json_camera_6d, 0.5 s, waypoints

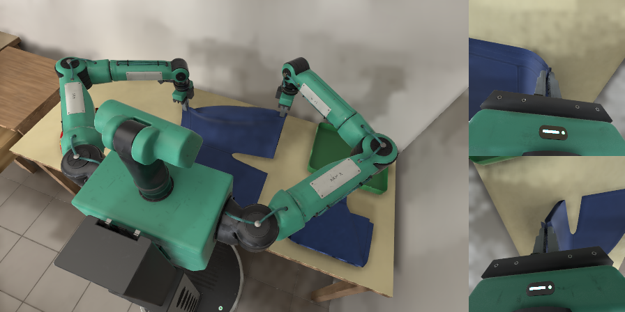R 199 -177 1046, -5 56 83, -34 77 -54, 5. L -227 -230 1199, -3 55 84, 35 -78 52, 6. Base. Camera 1006, 4 -55 -84
{"right": {"position": [0.199, -0.177, 1.046], "rotation": [0.940, 0.307, -0.151, -0.339, 0.772, -0.538], "gripper": 0.005}, "left": {"position": [-0.227, -0.230, 1.199], "rotation": [-0.935, -0.313, 0.166, 0.352, -0.776, 0.523], "gripper": 0.006}, "base": [0.000, 0.000, 0.000]}

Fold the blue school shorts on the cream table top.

{"right": {"position": [0.199, -0.178, 1.048], "rotation": [0.940, 0.305, -0.152, -0.338, 0.773, -0.537], "gripper": 0.004}, "left": {"position": [-0.226, -0.230, 1.201], "rotation": [-0.935, -0.313, 0.164, 0.351, -0.776, 0.523], "gripper": 0.005}, "base": [-0.017, 0.000, 0.000]}
